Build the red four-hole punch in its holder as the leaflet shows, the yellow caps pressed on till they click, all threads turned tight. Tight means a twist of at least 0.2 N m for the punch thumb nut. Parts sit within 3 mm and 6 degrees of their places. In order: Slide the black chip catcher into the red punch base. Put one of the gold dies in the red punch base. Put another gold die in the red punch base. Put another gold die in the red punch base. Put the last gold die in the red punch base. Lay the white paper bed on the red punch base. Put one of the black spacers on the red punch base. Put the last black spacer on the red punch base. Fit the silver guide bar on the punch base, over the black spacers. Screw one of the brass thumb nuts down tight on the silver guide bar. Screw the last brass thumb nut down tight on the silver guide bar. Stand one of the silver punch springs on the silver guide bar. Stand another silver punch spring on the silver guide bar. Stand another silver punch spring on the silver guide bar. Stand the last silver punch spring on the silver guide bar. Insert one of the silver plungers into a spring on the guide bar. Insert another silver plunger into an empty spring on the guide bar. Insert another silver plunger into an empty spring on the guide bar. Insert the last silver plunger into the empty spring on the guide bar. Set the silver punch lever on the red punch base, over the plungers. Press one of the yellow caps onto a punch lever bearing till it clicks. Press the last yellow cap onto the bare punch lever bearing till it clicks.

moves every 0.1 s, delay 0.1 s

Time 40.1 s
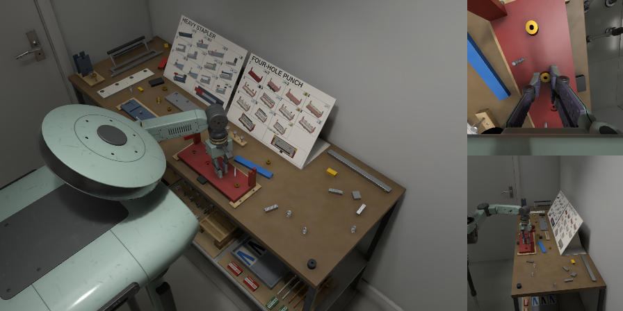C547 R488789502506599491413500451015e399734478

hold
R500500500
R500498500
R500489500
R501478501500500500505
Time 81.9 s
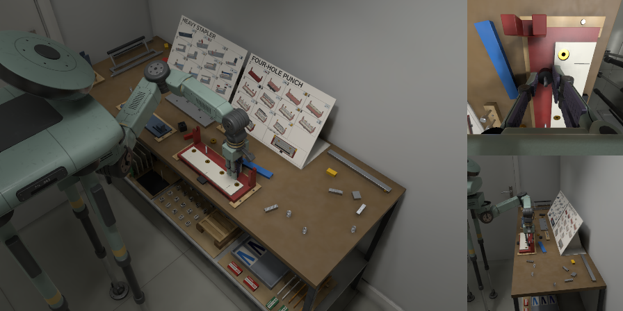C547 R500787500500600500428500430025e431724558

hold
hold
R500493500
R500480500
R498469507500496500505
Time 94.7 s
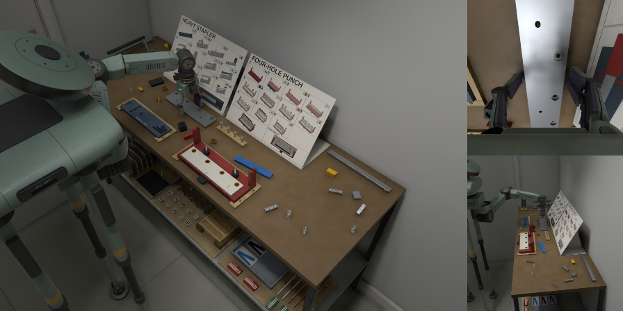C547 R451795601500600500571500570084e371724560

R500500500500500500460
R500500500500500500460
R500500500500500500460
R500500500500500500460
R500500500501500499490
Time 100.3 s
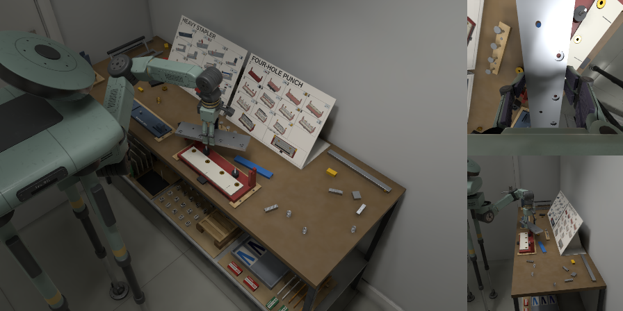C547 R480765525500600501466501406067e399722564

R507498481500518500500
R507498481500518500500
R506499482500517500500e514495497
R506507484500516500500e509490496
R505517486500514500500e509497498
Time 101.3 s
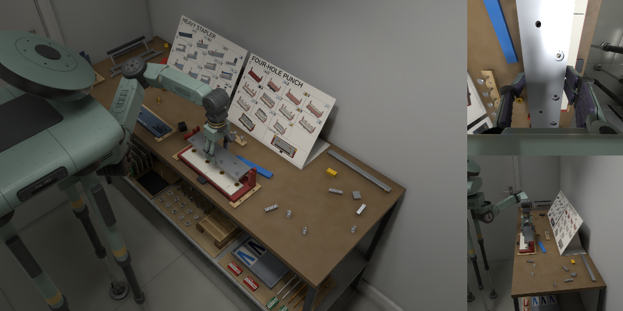C547 R484776512500600501429501429067e411724564

hold
R500498500
R500501500500501500500
R500505500
R500506500
R500505500
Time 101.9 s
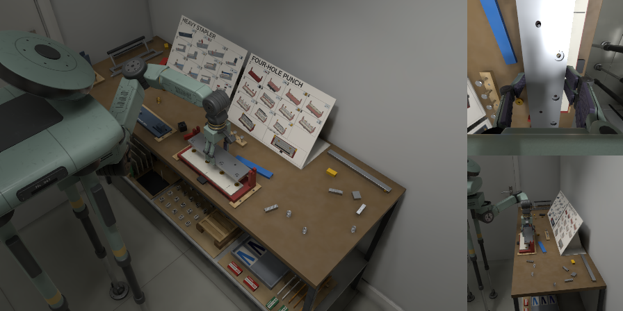C547 R485778512500600500428500430067e411725564

hold
hold
hold
hold
R500505500
R500511500
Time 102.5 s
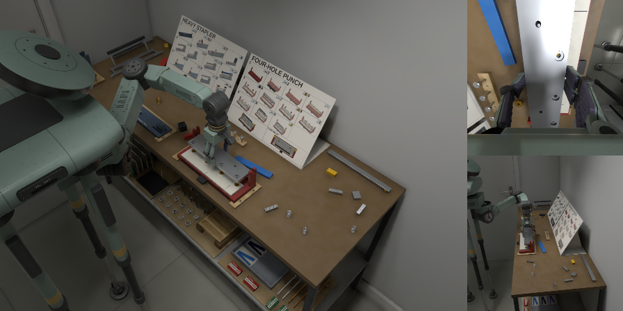C547 R485780512500600501428501430067e411726564

R500511500
R500507500
R499503499
hold
hold
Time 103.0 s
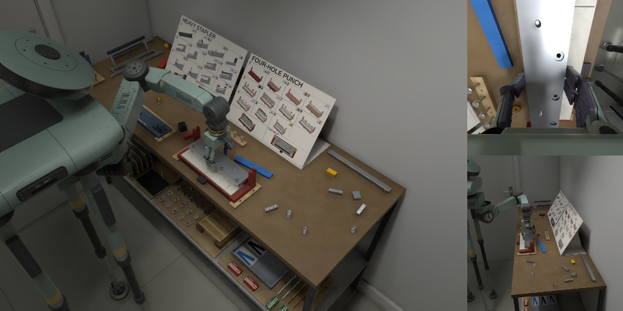C547 R484785512500600501428501430068e411728565

hold
R500500500500500500510
R500500500500500500509
hold
hold
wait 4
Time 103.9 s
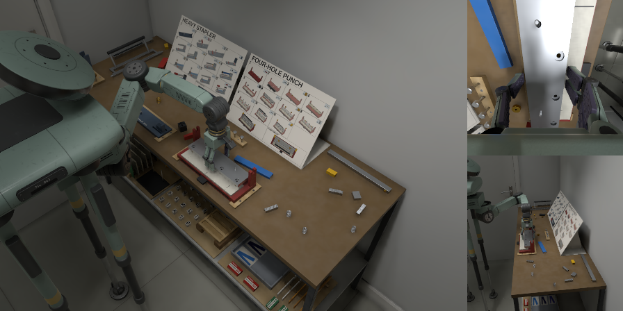C547 R484785512500600500428501430077e411728565

R500493500
R500480500
R499466503500500500463
R496456507
R490460518
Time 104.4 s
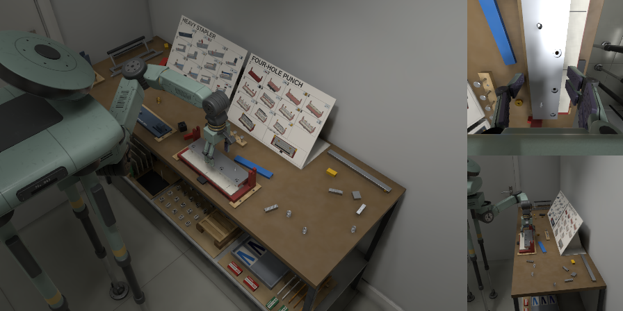C547 R484776513500600501428501430076e410724564

R482473534
R476487545e455497500
R474495550e451495497
R474497549e456502497
R474497548e461506496
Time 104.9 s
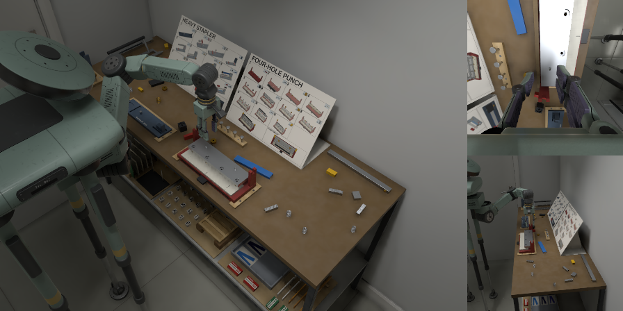C547 R474764531501600500428501430040e391720563

R475498548e462495491
R475498548e466494490
R474498549e472503493
R474500550e474499491
R474501549e477492489
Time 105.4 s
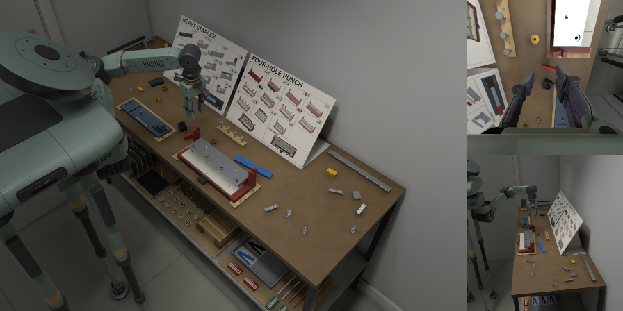C547 R460762558501600500428500430040e372721559

R474502548e482497492
R475504549e486505496
R475507549
R475509547
R475510547
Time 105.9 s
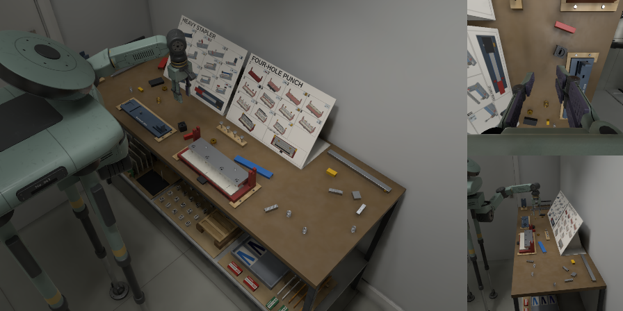C547 R446764585501600500428500430040e362722556

R475511548
R475511549
R476511547
R475511548
R476511548
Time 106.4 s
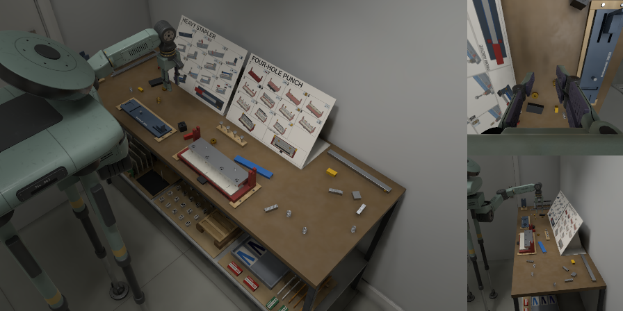C547 R432770611501600499428500430040e362727557

R476511547
R479518543
R485530532
R491536521
R497532509
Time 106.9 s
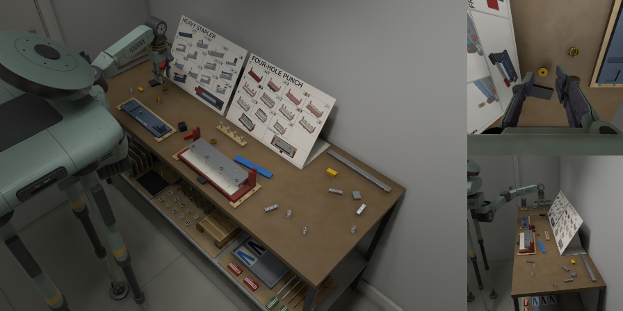C547 R419779634501600499428500430040e369732561

R501522502
R502510499
hold
hold
hold
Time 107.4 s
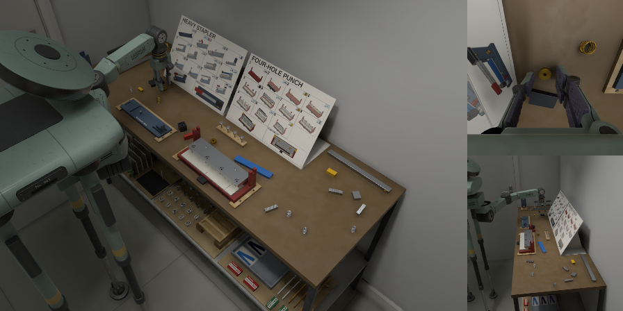C547 R419789636500600500428501430040e368737561

R500505501
R499510501
R499513501499500501500
R500511500
R501506500500500500500
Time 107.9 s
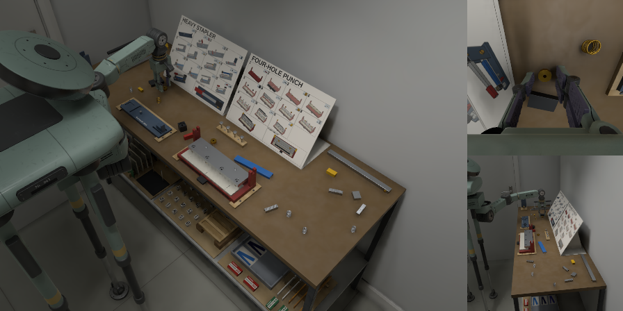C547 R418793637500600500428500430040e369739562

hold
hold
R500500500500500500460
hold
hold
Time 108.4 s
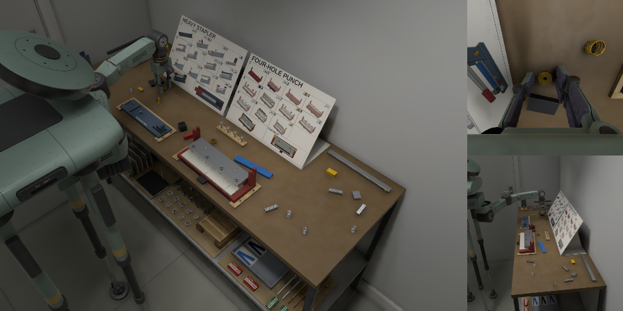C547 R418794637500600500428500430038e369740562

hold
hold
hold
hold
hold
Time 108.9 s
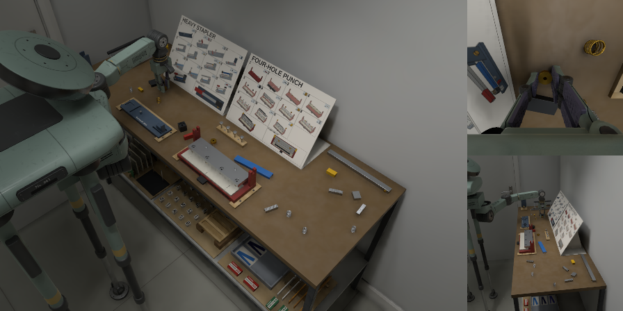C547 R418794637500600500428500430023e369740562

R500487500
R500472500
R501458498500498500500
R503454494500495500500
R507464486500490500500
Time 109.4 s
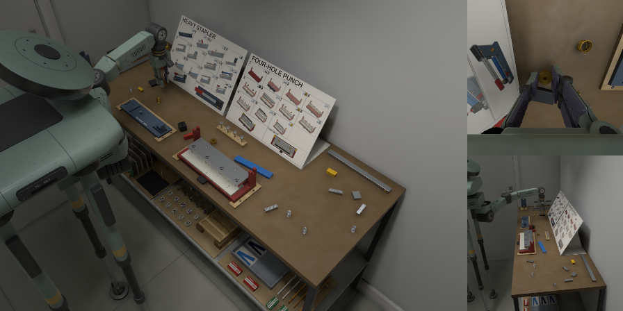C547 R418784637500600500429500429023e370734561

R509480480500485500500
R511491478499482500500
R511496476499481500500
R512497476499481500500
R512496477500481499500
